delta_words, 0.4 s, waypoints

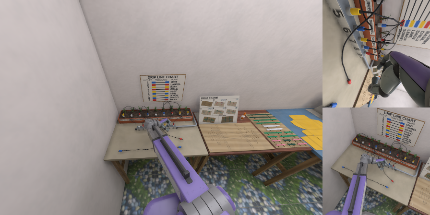R 79 762 622, 79 59 -18, 23 -1 97, 10, tips 17 27 104, 18 68 105, 6 36 87, -9 31 78, -18 32 70. Base. Camera 893, 0 64 76, 100 0 0

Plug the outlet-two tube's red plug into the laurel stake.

R right 93 down 102 near 30 tipaway 1 cw 6 tipleft 4t500500500i500499500m500500500r500500500l500500500 B500500500
